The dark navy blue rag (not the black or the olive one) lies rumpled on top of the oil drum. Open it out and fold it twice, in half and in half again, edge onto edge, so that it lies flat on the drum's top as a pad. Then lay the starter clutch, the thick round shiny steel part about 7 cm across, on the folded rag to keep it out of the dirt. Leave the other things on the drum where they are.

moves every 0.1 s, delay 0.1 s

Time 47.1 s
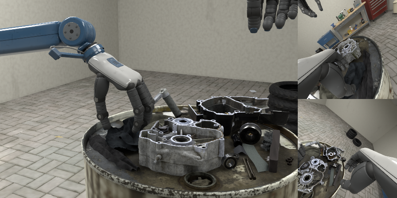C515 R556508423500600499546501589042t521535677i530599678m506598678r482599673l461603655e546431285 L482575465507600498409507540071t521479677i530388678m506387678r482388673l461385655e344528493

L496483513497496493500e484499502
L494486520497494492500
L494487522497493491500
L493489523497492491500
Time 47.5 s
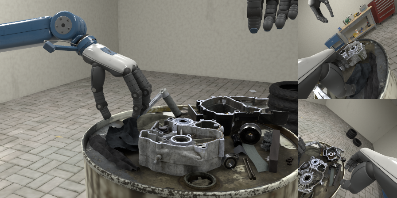C515 R556508423500600499546501589042t521535677i530599678m506598678r482599673l461603655e545431285 L482568473519598494408520532070t521479677i530388678m506387678r482388673l461385655e335528494

L494491520497493492500
L495494516498495494500
L497496510499497496500
L498497504
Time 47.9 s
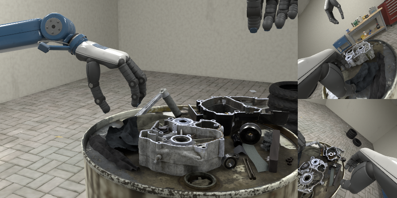C515 R556508423500600499546501589042t521535677i530599678m506598678r482599673l461603655e545431285 L481565479528596493408529525070t521479677i530388678m506387678r482388673l461385655e329530493

L499498500500499500500
hold
hold
L500501498500498499500
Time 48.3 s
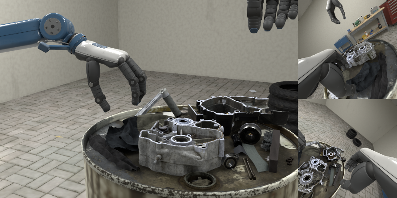C515 R556508423500600499546501589042t521535677i530599678m506598678r482599673l461603655e545431285 L481565480529596493407529524070t521479677i530388678m506387678r482388673l461385655e328530492

L501503497500494499500
L504506496500490498500
L506508494500486497500
L507510492500484496500
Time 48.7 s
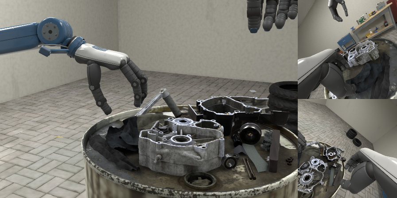C515 R556508423500600499546501589042t521535677i530599678m506598678r482599673l461603655e545431285 L482567479531595496406531514070t521479677i530388678m506387678r482388673l461385655e327533491

L507511492500484496500
L506512494500486497500
L504514496501490498500
L502515497501495499500
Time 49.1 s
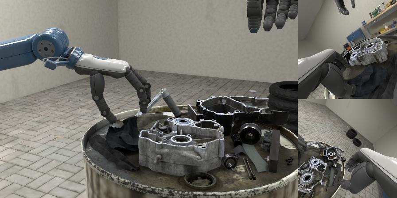C515 R556508423500600499546501589042t521535677i530599678m506598678r482599673l461603655e545431285 L486572477535594502407535493070t521479677i530388678m506387678r482388673l461385655e328544484

L500515499501498499500
L499512500
L498508500
L499503500
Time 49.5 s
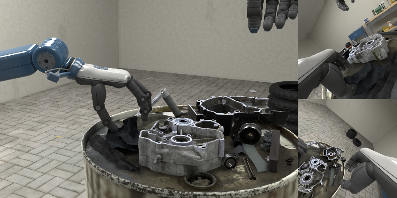C515 R556508423500600499546501589042t521535677i530599678m506598678r482599673l461603655e546431285 L487578477536593503407536491070t521479677i530388678m506387678r482388673l461385655e328550479

hold
L499499499
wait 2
L498501500
L498503499
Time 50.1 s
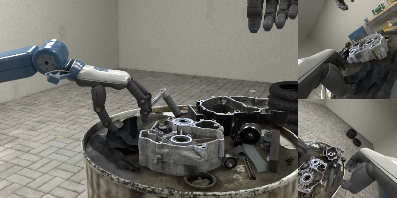C515 R556508423500600499546501589042t521535677i530599678m506598678r482599673l461603655e546431285 L487579477536593504407536491070t521479677i530388678m506387678r482388673l461385655e327550479

L499504499
L499504499
L499504500
L499505500
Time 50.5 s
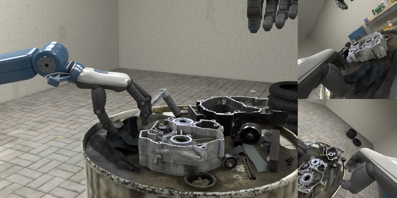C515 R556508423500600499546501589042t521535677i530599678m506598678r482599673l461603655e546431285 L487580477536593504407536491070t521479677i530388678m506387678r482388673l461385655e327551478

L499499500
L499498499
hold
L499499499
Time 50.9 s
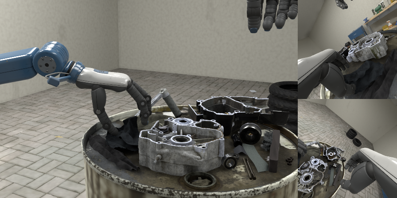C515 R556509423500600499546501589042t521535677i530599678m506598678r482599673l461603655e546431285 L487580477536593503407536491070t521479677i530388678m506387678r482388673l461385655e328551479

hold
Lt500501500
L498499499t500497500i500504500m500504500r500504500l500502500
L497500499t500493500i500507500m500507500r500508500l500505500
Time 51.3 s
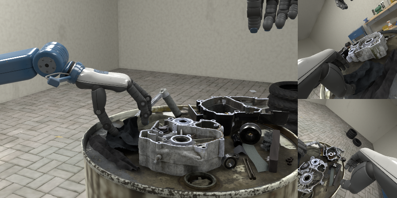C515 R556508423500600499546501589042t521535677i530599678m506598678r482599673l461603655e546431285 L487580477536593504407536491070t521479677i530388678m506387678r482388673l461385655e327551478

L496501499500500501500t500490500i500510500m500510500r500510500l500508500
L496501499500500502500t500489500i500510500m500510500r500506500l500510500
L497501500500500504500t500497500i500505500m500505500r500506500l500509500
L497501499499500505500t500497500i500504500m500505500r500505500l500503500
